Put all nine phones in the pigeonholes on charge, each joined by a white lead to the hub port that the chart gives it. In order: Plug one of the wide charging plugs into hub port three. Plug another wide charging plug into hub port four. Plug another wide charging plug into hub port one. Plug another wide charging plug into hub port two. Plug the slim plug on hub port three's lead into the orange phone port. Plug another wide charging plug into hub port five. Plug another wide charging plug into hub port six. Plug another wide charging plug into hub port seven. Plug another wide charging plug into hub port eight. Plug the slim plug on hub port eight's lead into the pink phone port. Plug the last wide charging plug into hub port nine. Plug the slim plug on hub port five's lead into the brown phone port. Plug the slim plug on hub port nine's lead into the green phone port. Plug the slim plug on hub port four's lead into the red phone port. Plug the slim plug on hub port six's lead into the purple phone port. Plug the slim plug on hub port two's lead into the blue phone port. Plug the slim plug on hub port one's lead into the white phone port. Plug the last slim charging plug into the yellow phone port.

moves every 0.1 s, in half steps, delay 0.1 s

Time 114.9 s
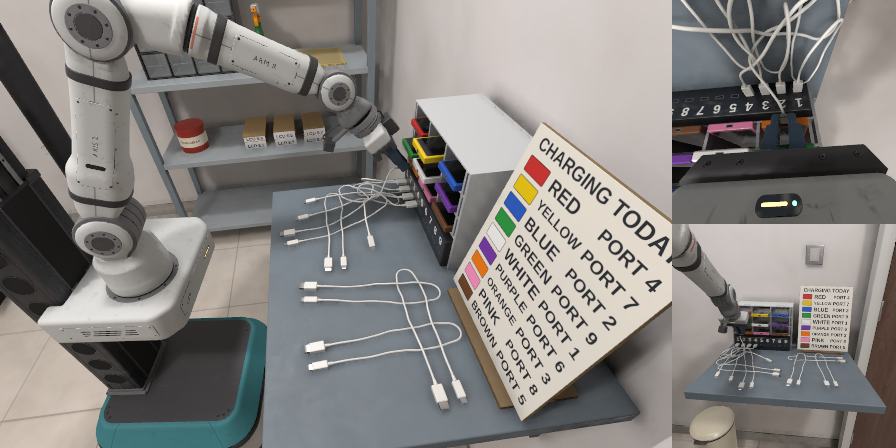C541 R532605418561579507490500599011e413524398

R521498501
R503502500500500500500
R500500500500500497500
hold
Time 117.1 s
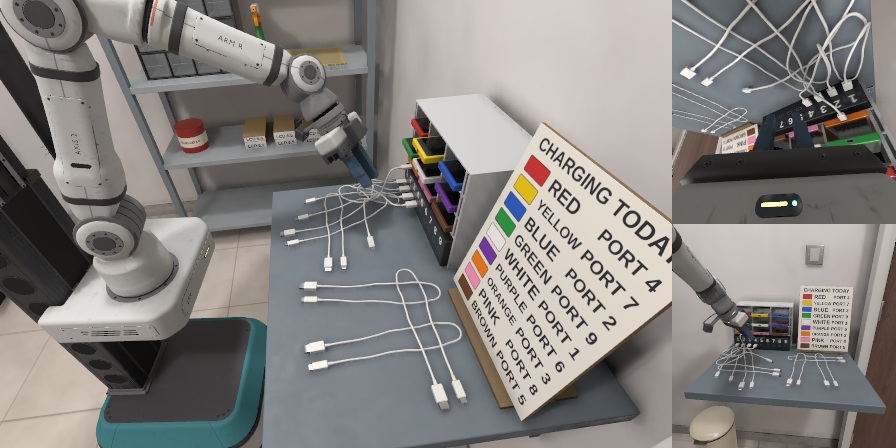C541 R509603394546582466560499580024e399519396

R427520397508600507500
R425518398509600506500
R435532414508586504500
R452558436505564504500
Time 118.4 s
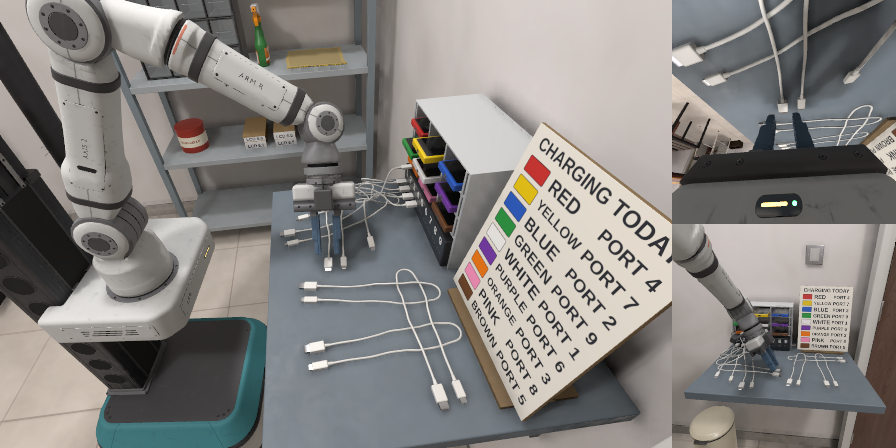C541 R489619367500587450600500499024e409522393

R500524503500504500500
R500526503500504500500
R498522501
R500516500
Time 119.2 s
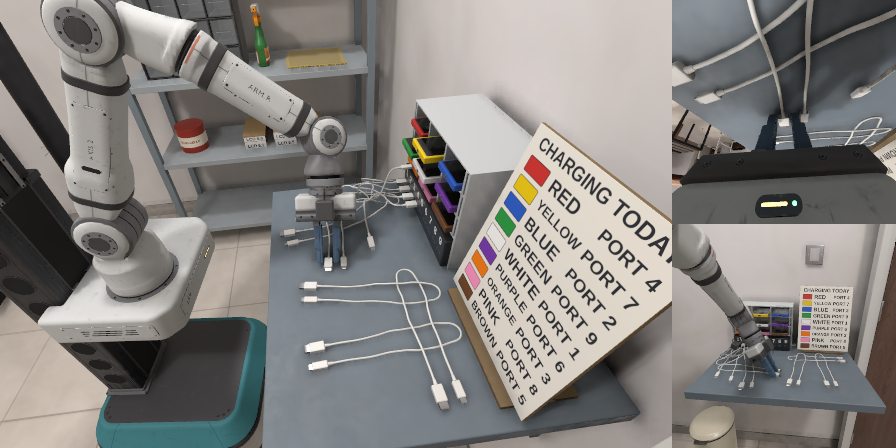C541 R489625368499586450600500497020e413523393

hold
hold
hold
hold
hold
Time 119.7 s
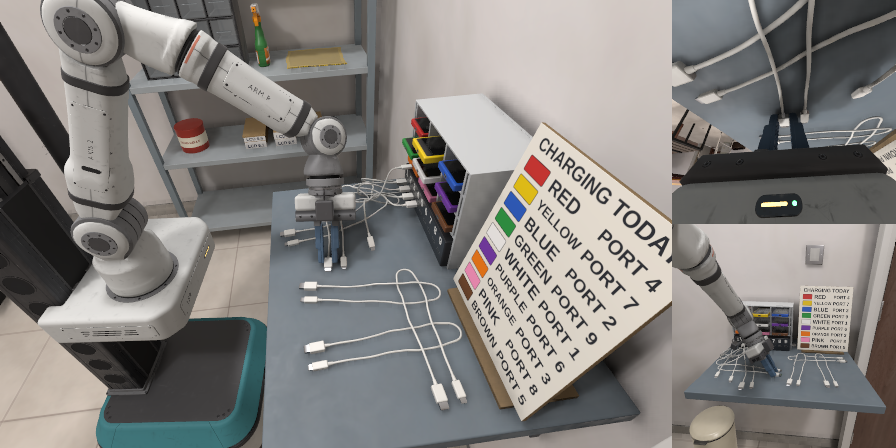C541 R489625368498586450600500497015e413523393

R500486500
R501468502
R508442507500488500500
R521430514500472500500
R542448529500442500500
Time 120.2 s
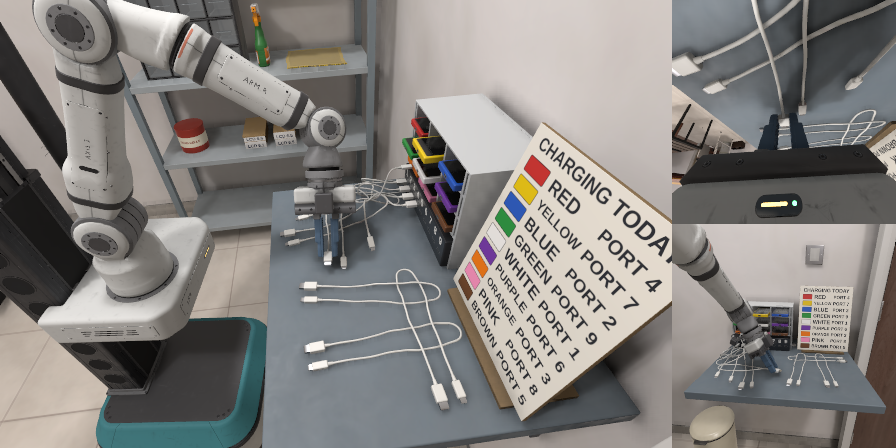C541 R490618369501587450600500503015e408521393

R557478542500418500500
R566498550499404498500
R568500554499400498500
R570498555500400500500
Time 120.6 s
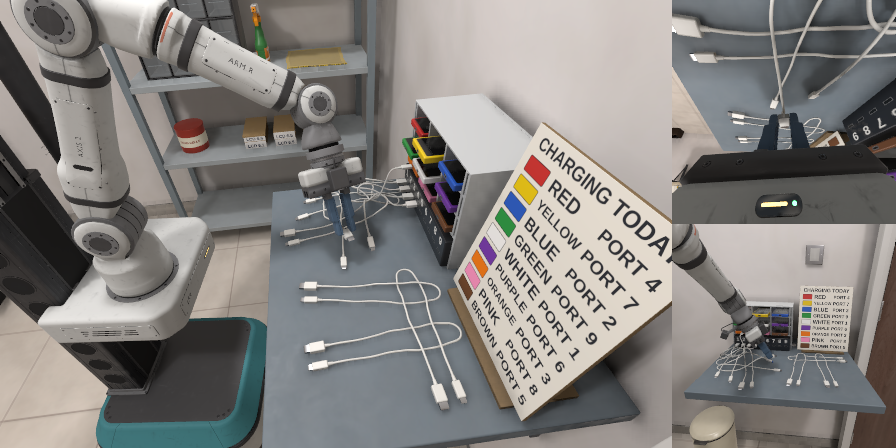C541 R501613377528587458583500556015e403520394

R567500555500402500500
R559500548502410499500
R550498543502420499500
R549504538500430500500
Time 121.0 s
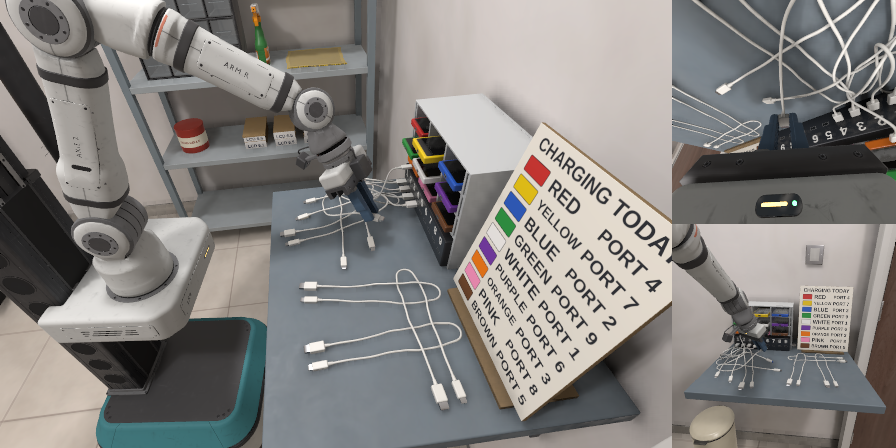C541 R514613388547587484531500595015e405520393

R558520536499438498500
R561532531499450498500
R549534518500470500500
R528526507
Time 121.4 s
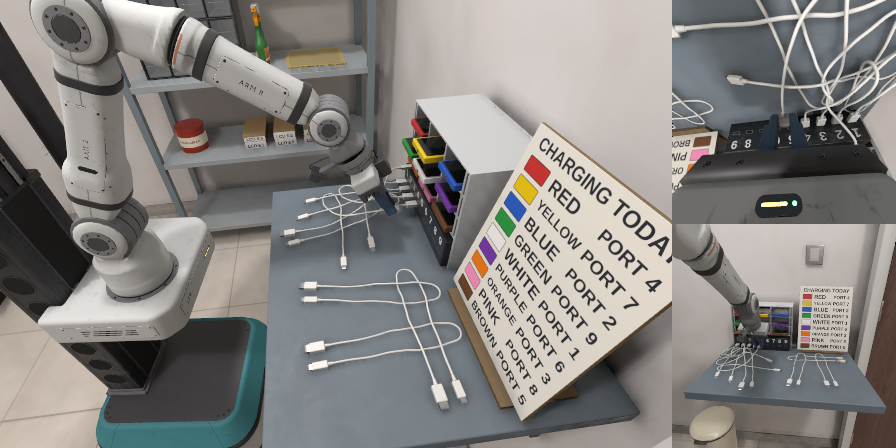C541 R526617395550587504492500600015e415524392

R511514502
hold
hold
hold
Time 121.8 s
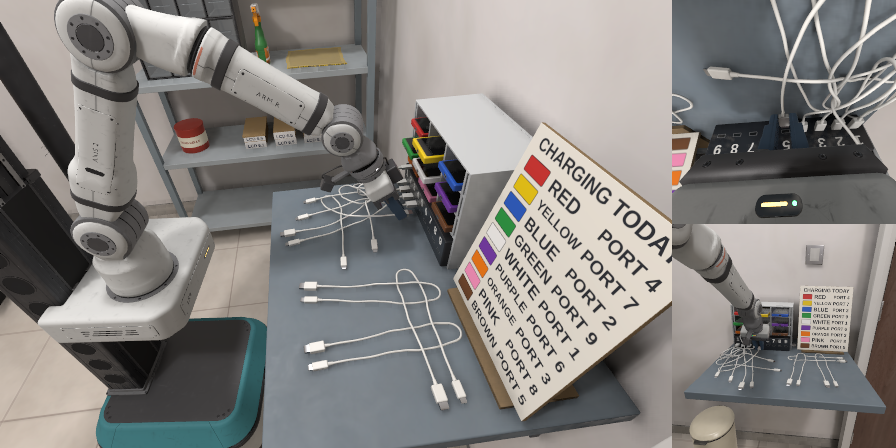C541 R528620396549587505490500599015e417525392

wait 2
R504500499
R508500501
R511502502
R511500502
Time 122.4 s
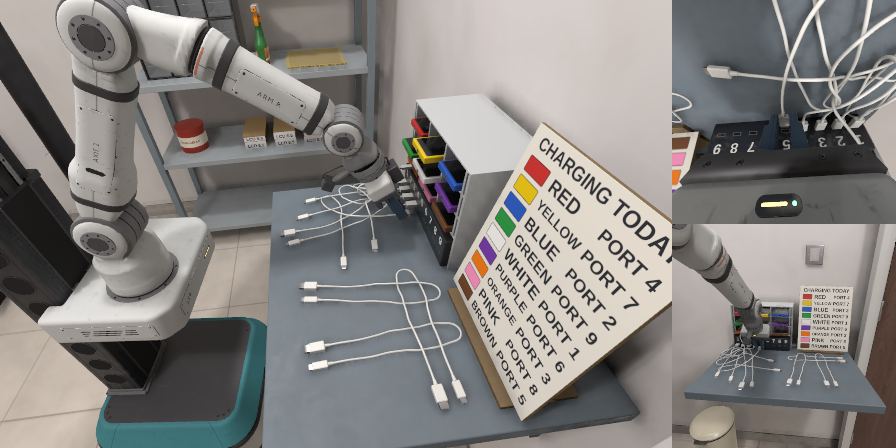C541 R529620396549587505490500599015e419526392

R513500500
R513500500
R513500500
R511500502
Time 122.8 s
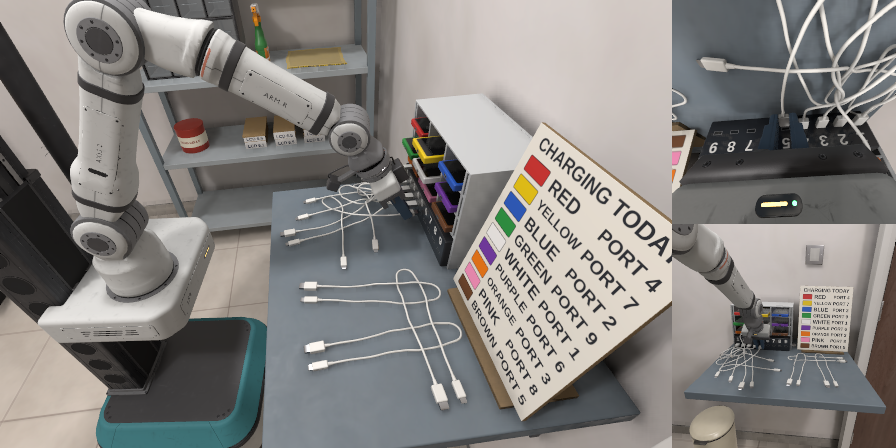C541 R532620396549587505490500599015e421527392

R511500502
R511500502
R514500502
R517500502500500497500
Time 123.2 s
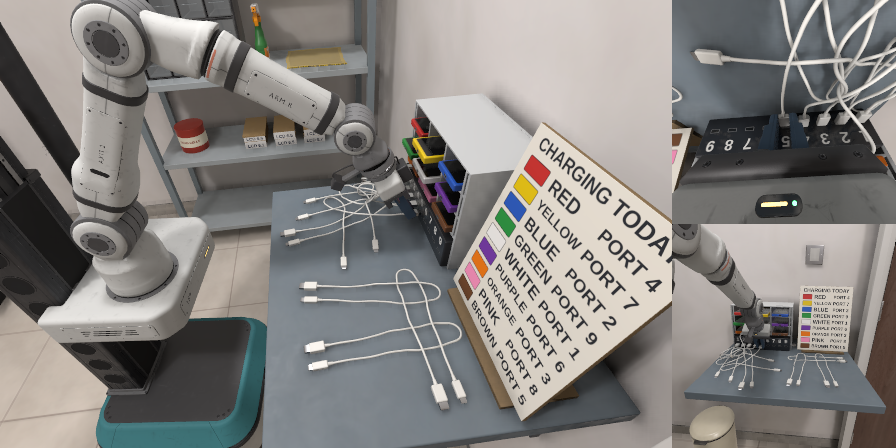C541 R533620396549587505490500599015e422528392

R518500501
R521500501
R521500501
R522500503
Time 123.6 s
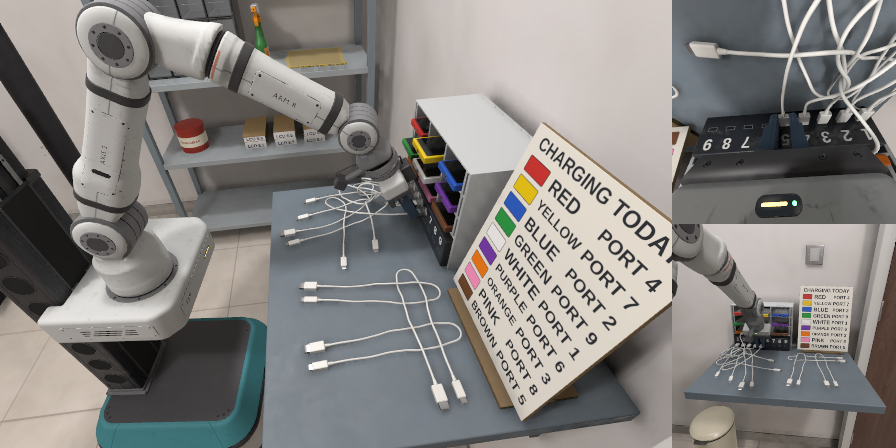C541 R535620396548587505489500599015e424528392

R524500502
R503502500500500497500
hold
hold
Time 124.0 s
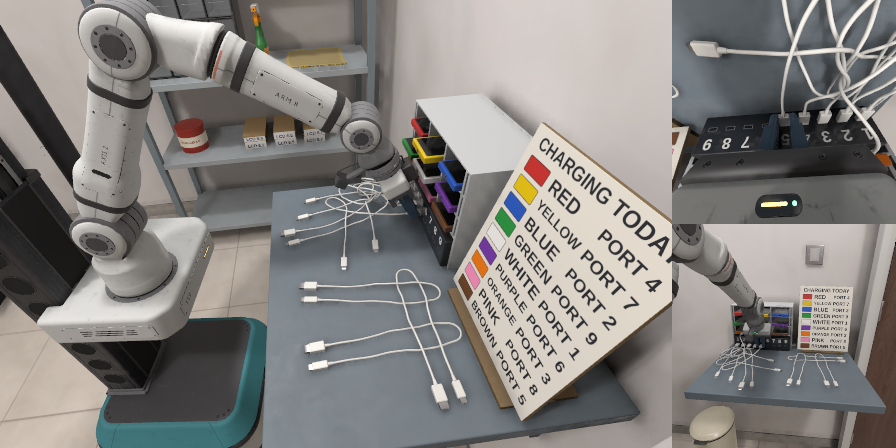C541 R535620396548588505490500599015e423528392

hold
hold
hold
R500500500
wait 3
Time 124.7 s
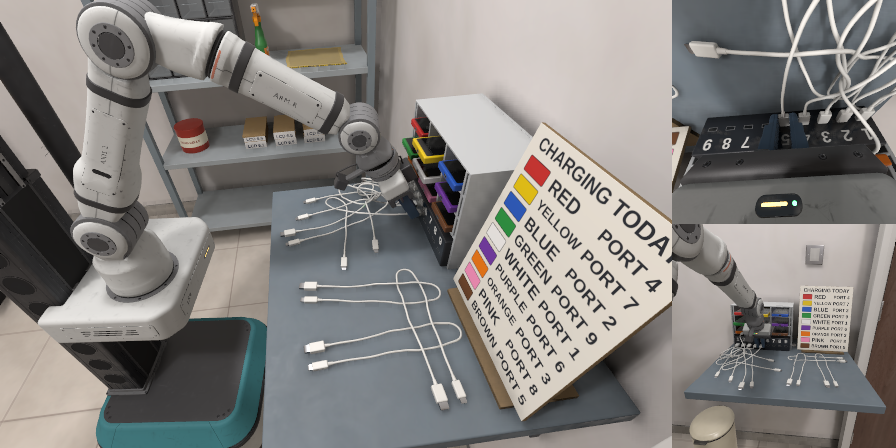C541 R535620396549587505490500599015e423528392

R500500500500500500510
R500500500500500500506
hold
hold
R498496501
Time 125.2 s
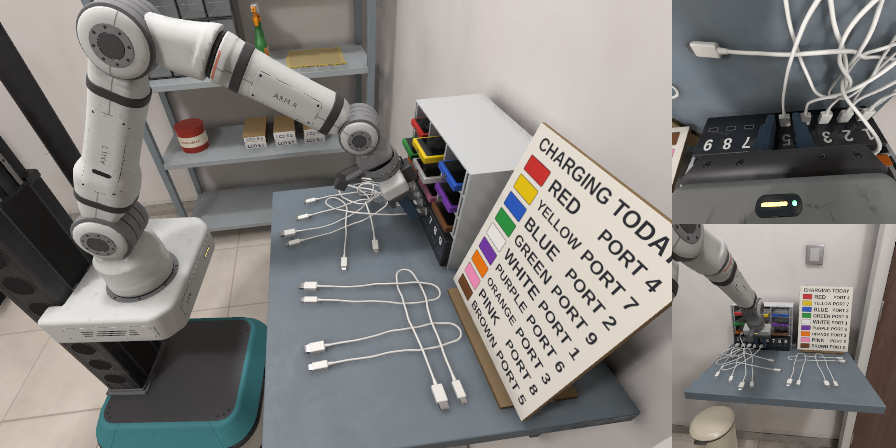C541 R535620396549587505490500599021e423528392

R492482499500500497500
R480470497500510497500
R461466495500532497500
R445472494500554500505
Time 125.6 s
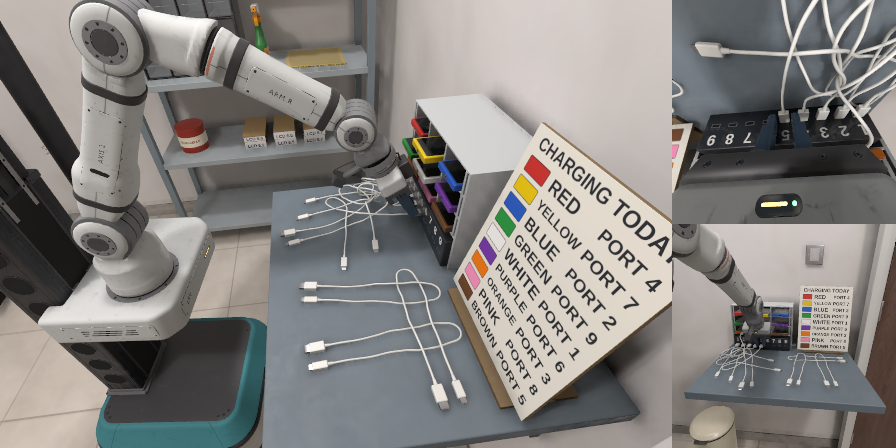C541 R532616396550587503495500600021e418525392

R442480494500566500500
R446492491501572502500
R446500491501576502500
R437500490501586502500
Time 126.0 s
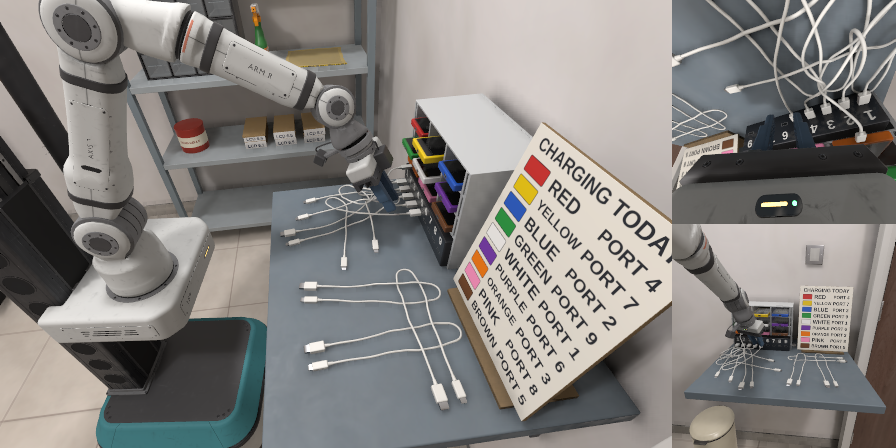C541 R521613394546587480540500592026e410522396

R427500490500598500500
R422502489500606500500
R420502490500608500500
R418502492502608499500
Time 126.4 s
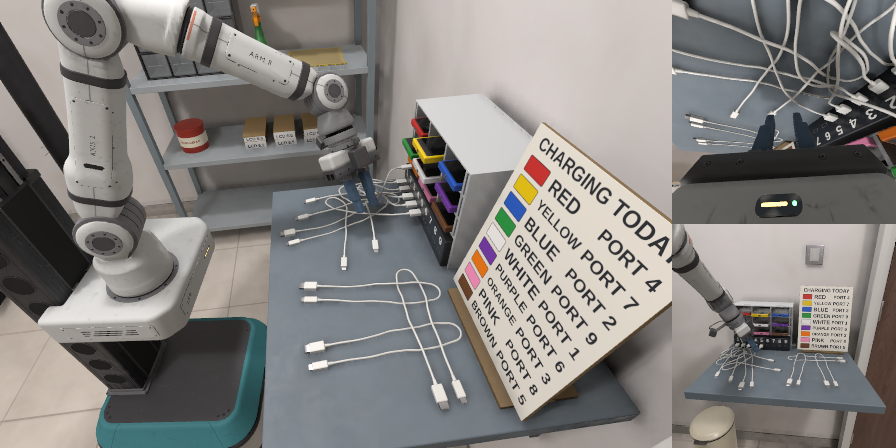C541 R506613392523586455589500546026e411523400

R418502494503608500500
R416502496503608500500
R418502497501608502500
R418502497501608502500
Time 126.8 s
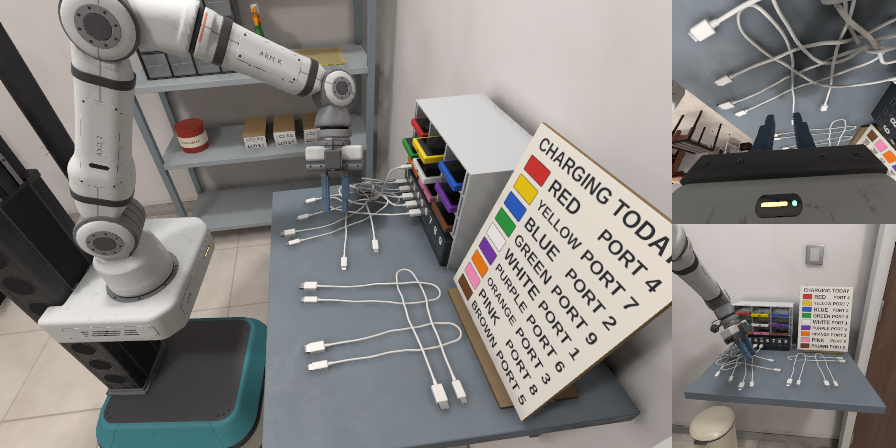C541 R489613390488587452596499473026e415524400

R419502499504608502500
R422506499504604502500
R430512500501596502500
R454524502500566500500
